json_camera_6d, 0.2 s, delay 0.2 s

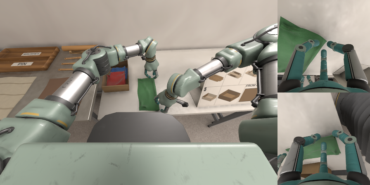R 138 71 564, -7 42 90, -82 49 -29, 32, tips 0 -19 147, 30 18 151, -15 9 146. L 105 -124 687, 21 51 83, 42 -82 40, 23, tips 0 19 147, 20 -11 149, -15 -9 146. Base. Head 0 57. Camera 1351, 0 -54 -84
{"right": {"position": [0.138, 0.071, 0.564], "rotation": [0.569, 0.761, -0.312, -0.819, 0.493, -0.292], "gripper": 0.032, "thumb": [0.000, -0.019, 0.147], "index": [0.030, 0.018, 0.151], "middle": [-0.015, 0.009, 0.146]}, "left": {"position": [0.105, -0.124, 0.687], "rotation": [-0.885, -0.264, 0.383, 0.417, -0.817, 0.398], "gripper": 0.023, "thumb": [0.000, 0.019, 0.147], "index": [0.020, -0.011, 0.149], "middle": [-0.015, -0.009, 0.146]}, "base": [0.000, 0.000, 0.000], "head": [-0.002, 0.994]}

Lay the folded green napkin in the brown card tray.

{"right": {"position": [0.141, 0.021, 0.569], "rotation": [0.743, 0.631, -0.222, -0.660, 0.638, -0.397], "gripper": 0.033, "thumb": [0.000, -0.024, 0.146], "index": [0.021, 0.013, 0.147], "middle": [-0.022, 0.012, 0.146]}, "left": {"position": [0.069, -0.125, 0.674], "rotation": [-0.926, -0.249, 0.284, 0.360, -0.808, 0.467], "gripper": 0.042, "thumb": [0.000, 0.029, 0.147], "index": [0.025, -0.014, 0.147], "middle": [-0.025, -0.014, 0.147]}, "base": [0.000, 0.000, 0.000], "head": [-0.002, 0.994]}
